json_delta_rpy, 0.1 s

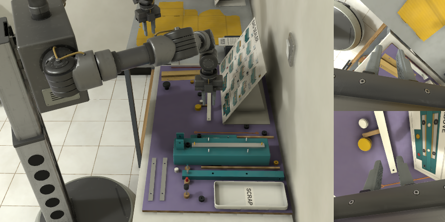R 610 -132 878, -1 -5 -100, 91 -42 2, 28. L 510 340 985, 0 0 -100, 99 11 0, 28. Base. Camera 60 -1338 1973, 22 73 -65, 94 -33 -6

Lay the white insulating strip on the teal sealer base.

{"right": {"position": {"x": 0.0, "y": -0.5, "z": -9.1}}}
